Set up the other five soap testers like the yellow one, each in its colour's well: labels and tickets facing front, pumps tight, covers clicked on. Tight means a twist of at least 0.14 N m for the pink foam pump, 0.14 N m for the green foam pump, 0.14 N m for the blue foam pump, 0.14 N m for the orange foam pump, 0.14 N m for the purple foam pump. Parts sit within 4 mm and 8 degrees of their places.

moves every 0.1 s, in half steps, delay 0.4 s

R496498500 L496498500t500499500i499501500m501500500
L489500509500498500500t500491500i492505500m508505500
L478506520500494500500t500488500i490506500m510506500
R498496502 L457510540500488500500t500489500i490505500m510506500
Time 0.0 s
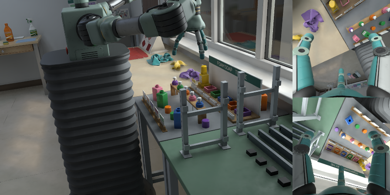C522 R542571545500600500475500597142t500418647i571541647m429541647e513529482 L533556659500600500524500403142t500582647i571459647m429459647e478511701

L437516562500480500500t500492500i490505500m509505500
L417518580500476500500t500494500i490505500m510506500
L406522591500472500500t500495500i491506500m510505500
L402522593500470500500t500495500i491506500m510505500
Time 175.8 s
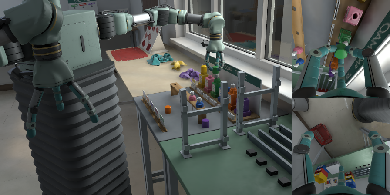C522 R441571408500600500565500576142t500418647i571541647m429541647e374530395 L581613619500600499541501591026t500520646i518489646m482489646e512542633

hold
hold
hold
L496506498
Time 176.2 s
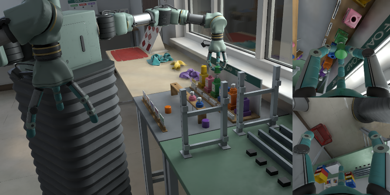C522 R441571408500600500565500576142t500418647i571541647m429541647e374530395 L583614621500600499531501595026t500520646i518489646m482489646e514542631

L494516499500500502500
L494528499
L496532500
L498534500
L498530500
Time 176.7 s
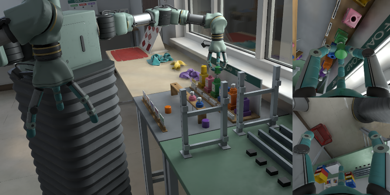C522 R441571408500600500565500576142t500418647i571541647m429541647e374530395 L583615621500600499531501595026t500520646i518489646m482489646e514542631

L498528500
L496524500
L496522498
L496526498
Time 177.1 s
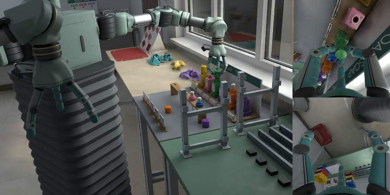C522 R441571408500600500565500576142t500418647i571541647m429541647e374530395 L583621620499600499531501595026t500520646i518489646m482489646e515543629

L496526500t500472484i466520474m534520474
L498522500
L498512502
L498500502
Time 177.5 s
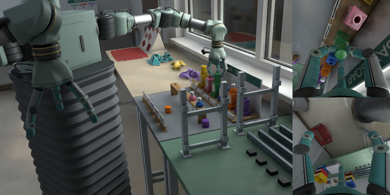C522 R440571408500600500565500576142t500418647i571541647m429541647e374530395 L583624621500600499531501595025t500520645i518489646m482490646e516544628

L498490502
L498482500
L496482500
hold
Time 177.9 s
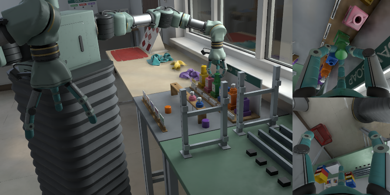C522 R440572408500600500565500576142t500418647i571541647m429541647e374531395 L583624620500600499531501595025t500521646i518490645m482490645e517544628

hold
hold
hold
hold
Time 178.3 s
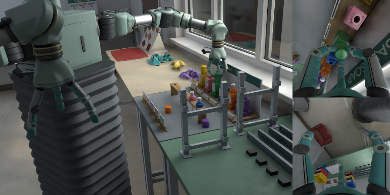C522 R442571408500600500565500576142t500418647i571541647m429541647e374530395 L583623621499600499531501595025t500521646i518490645m482490645e516544629

L498502500
L498506500
L496506498
L496504498
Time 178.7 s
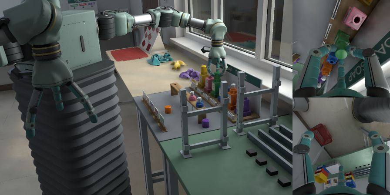C522 R441571408500600500565500576142t500418647i571541647m429541647e374530395 L583622620499600499531501595025t500521646i518490645m482490645e515543629

hold
hold
L498496500
hold
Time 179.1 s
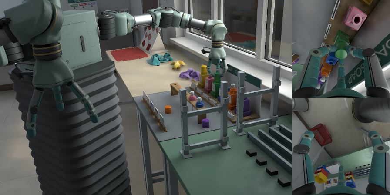C522 R441571408500600500565500576142t500418647i571541647m429541647e374530395 L583624621499600499531501595025t500521646i518490645m482490645e516544629

hold
Lt500478488i472515482m526516482
L498492500t500492497i490505496m510506496
L498476500t500501500i501500500m499500500
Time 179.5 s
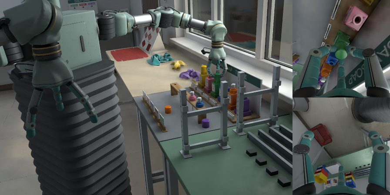C522 R441571408500600500565500576142t500418647i571541647m429541647e374530395 L583624620499600499531501595025t500521646i518490645m482490645e516544629

L496460498t500502500i501499500m499499500
L483450493t500503500i502499500m498499500
L465452487502502500500t500503499i503498499m497498499
L440464475500506500500t500505500i505497500m495497500
L416478463500508500500
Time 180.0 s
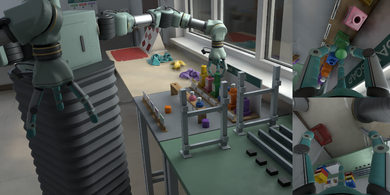C522 R441571408500600500565500576142t500418647i571541647m429541647e374530395 L583623621499600499531501595028t500522646i520490646m481489646e516544629

L402496456500510500500t500503501i503498501
L391510453500510500500e444500545
L389524452500512500500i501499500e447504539
L387532450500512500500t500501500i500499500e453506532
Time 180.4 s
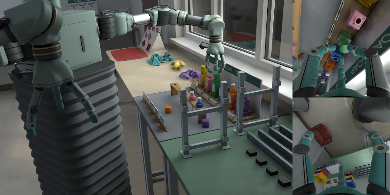C522 R441571408500600500565500576142t500418647i571541647m429541647e374530395 L578616618499600500532500595036t500526646i523488646m477487646e511542634

L387536448500512500500e460504526
L387540450498512500500e466504519
L387544450498512500500e475504514
L387546452498510502500e483504510
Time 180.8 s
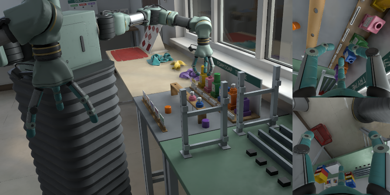C522 R441571408500600500565500576142t500418647i571541647m429541647e374531395 L561617611500600500538500592043t500529647i526486647m475485646e500541643

L389546450498510502500e492506503
L389546452500510500500
L393546451500512500500
L400544457500510500500
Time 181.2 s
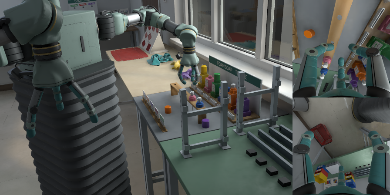C522 R441571408500600500565500576142t500418647i571541647m429541647e374530395 L542624602500600500545499589043t500530647i526485646m475485646e493542647

L421540465498508500500
L444532475498506500500
L469522487
L486512495
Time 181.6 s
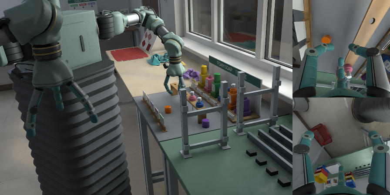C522 R441571408500600500565500576142t500418647i571541647m429541647e374530395 L523633593500600501550499586043t500530647i526485646m475485646e493543648

hold
L498502502
hold
hold
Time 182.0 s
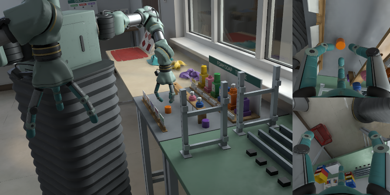C522 R441571408500600500565500576142t500418647i571541647m429541647e374530395 L512639587500600500554500584043t500530647i526485646m475485646e497543645

hold
L500512500e521494488
L502526500e534494477
L500540500
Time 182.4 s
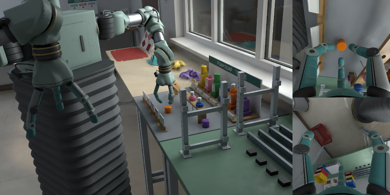C522 R441571408500600500565500576142t500418647i571541647m429541647e374530395 L512641587500600500554500584043t500530647i526485646m475485646e497544645

L500542500
L498538500
L498528500
hold
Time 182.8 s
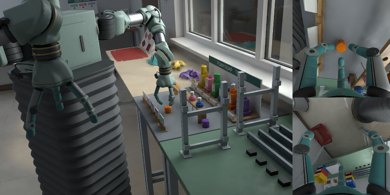C522 R441571408500600500565500576142t500418647i571541647m429541647e374530395 L512644587500600500554500584043t500530647i526485646m475485646e499543643

L498504500
hold
hold
hold
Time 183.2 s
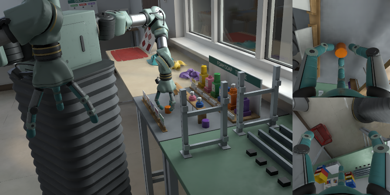C522 R441571408500600500565500576142t500418647i571541647m429541647e374530395 L513650587500600500554500584043t500530647i526485646m475485646e505544639

Lt500495500i496502500m503502500
hold
Lt500495500i496502500m503502500
Lt500495500i496502500m503502500
Lt500495500i496502500m503502500
Lt500495500i496503500m503502500
